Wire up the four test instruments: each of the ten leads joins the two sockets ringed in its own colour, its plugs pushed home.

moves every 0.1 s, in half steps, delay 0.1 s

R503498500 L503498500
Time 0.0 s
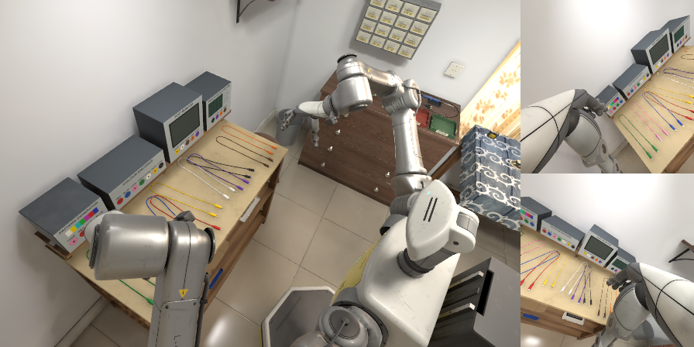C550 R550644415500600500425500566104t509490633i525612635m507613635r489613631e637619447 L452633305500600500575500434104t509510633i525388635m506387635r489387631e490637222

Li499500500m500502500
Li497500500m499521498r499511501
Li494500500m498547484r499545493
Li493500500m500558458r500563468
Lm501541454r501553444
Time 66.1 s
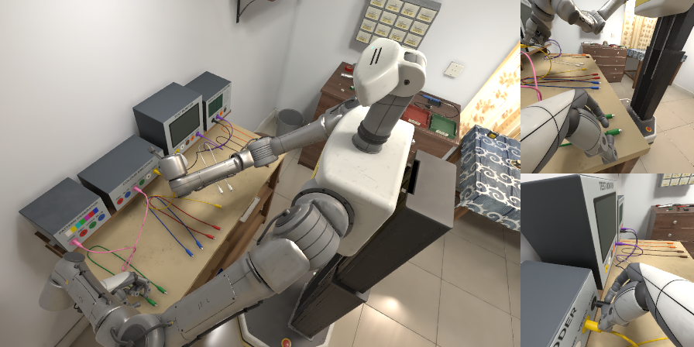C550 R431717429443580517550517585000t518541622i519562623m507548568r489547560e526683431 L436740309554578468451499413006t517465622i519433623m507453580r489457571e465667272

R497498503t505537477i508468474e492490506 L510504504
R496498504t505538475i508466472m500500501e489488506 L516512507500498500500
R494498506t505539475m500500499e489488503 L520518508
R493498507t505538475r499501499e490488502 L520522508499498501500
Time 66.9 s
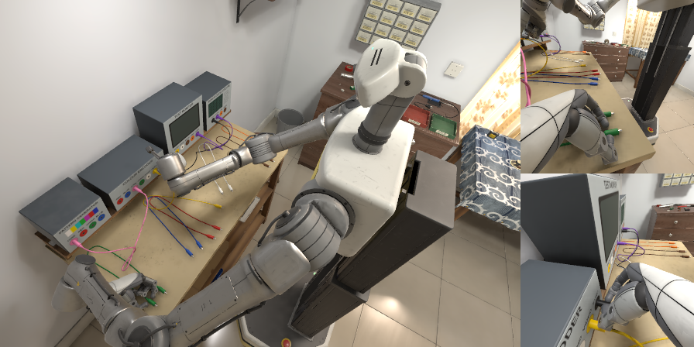C550 R429717430443580517549517585000t518543622i519563623m507548568r488547560e524680433 L440747311555578469453498412006t517465622i519433623m507453580r489457571e468671273

R499498507t506537475i509464472e497496497
Rt506537475 L500500503
Rt506537475
Rt506537475
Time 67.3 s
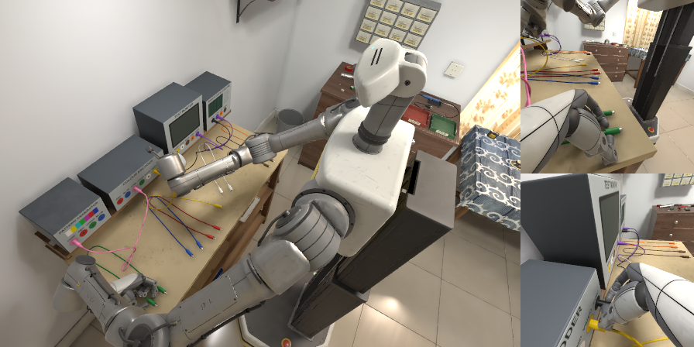C550 R429717430443580517549517585000t518543622i519563623m507548568r488547560e524680433 L440747311555578469452498412006t517465622i519433623m507453580r489457571e467671273

Rt506537475
Rt504533480i507468477
R500498506t502515493i503485492 L504498501t500496500i500504500
R503498506t500499500i500500501 L506500500
Ri500501500 Lt500496500i500504500
Rt500499500i500502500 Lt501496500i501504500
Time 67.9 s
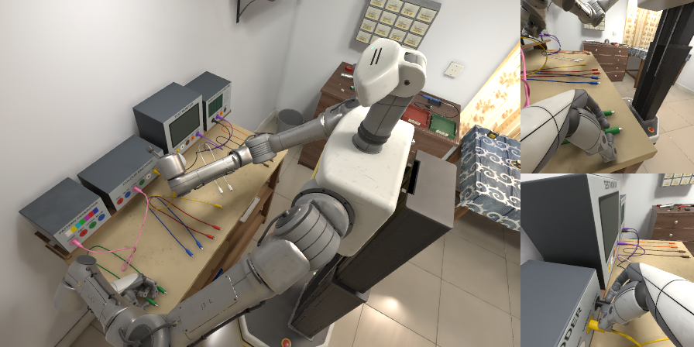C550 R429717430443580517549517585000t518541623i519563624m507548568r488547560e524681433 L440748311555578469452498412001t518462622i519436623m507453580r489457571e468671273

Lt500498499i500503499m500500499
Rt500499500i500503500 Lt500494498i501506497m500500497r500500497
R506492500t499497499i499504500 L503490500t500492497i501508496m500500496
R508484497500498500500t499496499i499502500 L503480500500498503500t500495499i501504498r500500497
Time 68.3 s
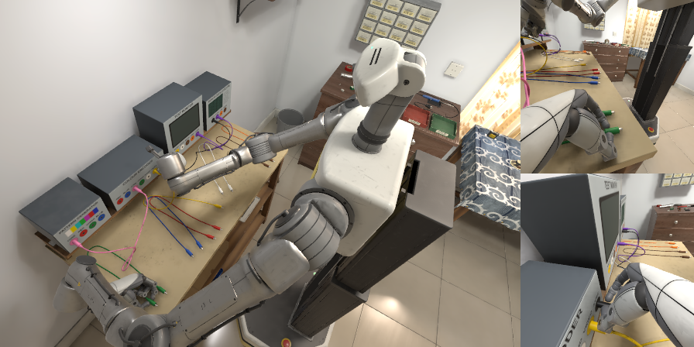C550 R429716430443580517549517585002t518539622i519567623m507548568r488547560e524681434 L440747311555578469452498412000t518461622i519438623m507453578r489457569e468671273

R522468491499486501500m500500501r500499501 L496454504500476506500t500496499m500500497r500500497
R541452483497470500500t499497500i500499500m500499506r500498505 L488428510503446508500t500496499m500500497r500500497
R555452483494450500500m500498508r501497507e550520575 L481416517503422514500t501494498i501505498m500500497r500500497
R559466484490432499500m500499508r501498507e565516598 L476424522502410521500t501493497i501507497m500500497r500499497
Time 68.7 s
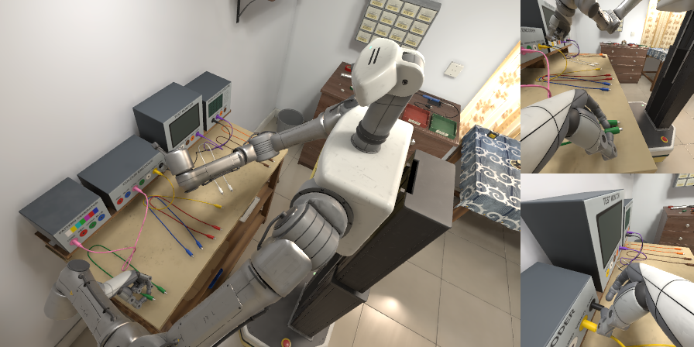C550 R435709427441581507536519591006t517535622i518567623m507547572r489545563e528683438 L438737313557581483476497403000t518461622i519438623m507453574r489457566e471667263

R559480487483416495500m499500506r501499506e576508611 L472434526496404524500t501492497i501508496m500500497r500499497
R559490487480404489500m499500502r500500504e579496617 L471444530493402524500t500491497i501509496m500500497r500499497
R556498487480398486500m500500502e575478616 L474454530495410520500t501490497i502510496m500500497
R553504487483396486500e562460606 L478464529495420514500t501490496i502510495m500499497r500499498
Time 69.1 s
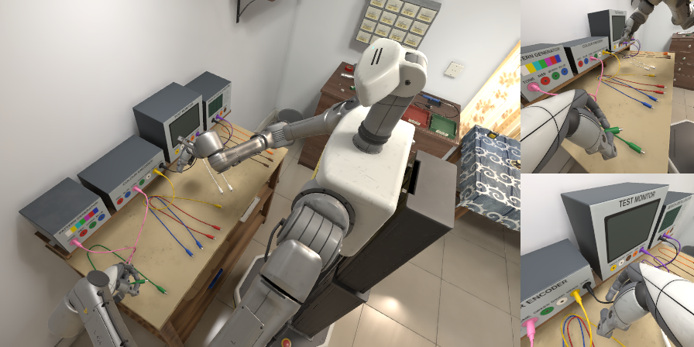C550 R449706422459582459471531590006t517534622i518567623m507546578r489544571e547684466 L431724321540590517549494413000t518460622i519438623m507453570r489455562e487654238

R549510486488394486500 L479472527496430510500t501489496i502511495
R548514485493394487500m500501501 L482476527496436507500t501489496r500498499
R545518485496394493500 L482476530499434504500e538562506
R545520485496396502500 L477476533499426501500e545604529
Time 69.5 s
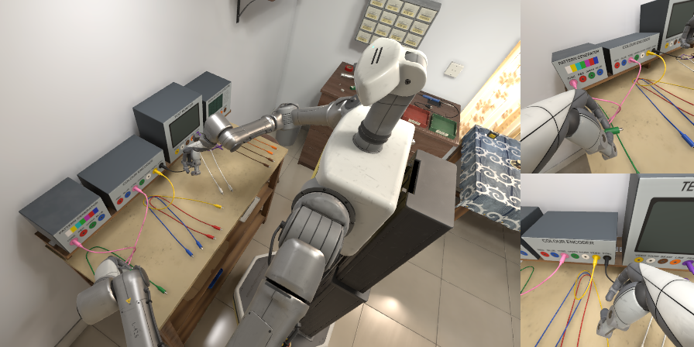C550 R460710417506581441420539545006t517534622i518567623m507547580r489544571e554673482 L426719327525592529584494445000t518460622i519438623m507452568r489454560e494656234

R546524486496398510500 L471476536503412500500
R545528488493402516500 L468476542507402498500
R541532489488408519500 L464480546514398500500
R537534491483414520500 L463482550518398504500
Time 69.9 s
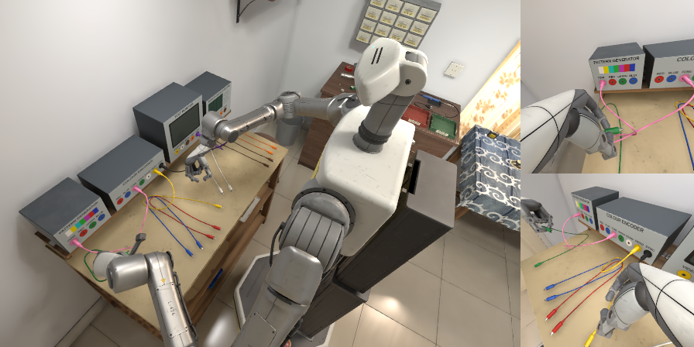C550 R471716415537581454407531480006t517534622i518567623m507547580r489544571e553665488 L418714335503590543599493508000t518460622i519438623m507452568r489453560e501683250

R532538489479418519500 L462490552521398507500e508618662
R531540491476420516500 L460494556520398508500e497594677
R528548491475418512500 L452502562517400511500e480566691
R525556491473416508500 L445508569512404511500e466536695
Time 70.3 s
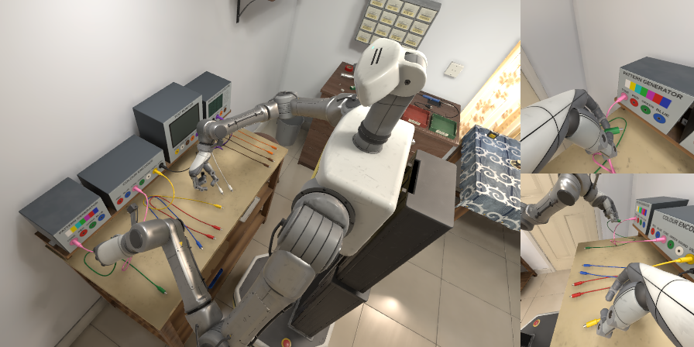C550 R478725414551580468432514428006t517534622i518567623m507547580r489544571e547666483 L407713346465582545570491571000t518460622i519438623m507452568r489453560e501703285

R521562490476422505500 L445514564506432508500e458510654
R515562490482434502500 L449514551502466504500e458490596
R510546493492458500500 L467512529
R506524494 L485504513
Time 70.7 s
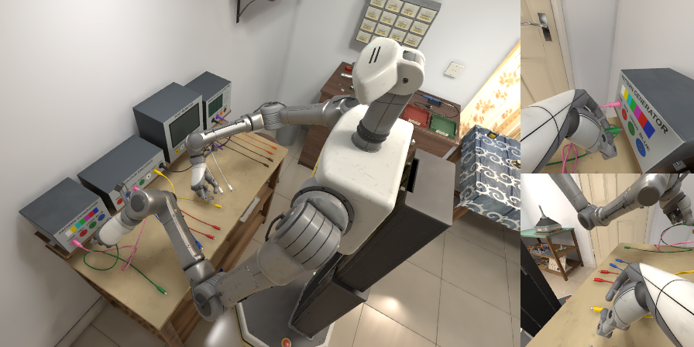C550 R482737413560578482469501405006t517534622i518567623m507547580r489544571e537670471 L396716356450580533545491589000t518460622i519438623m507452568r489453560e495704305

R504508498 L496500504t501490496i502510495
Lt500494498i501506497m500499499
R501500501 Lt500496499i501505498
Lm500500501
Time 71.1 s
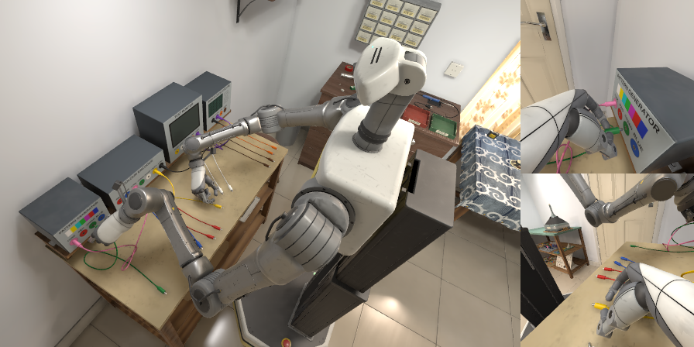C550 R482739413561578484473502404006t517534622i518567623m507547580r489544571e534671467 L395717357450580533545491589000t518460622i519438623m507451567r489453560e494703307

hold
hold
hold
R501498499
L501498499
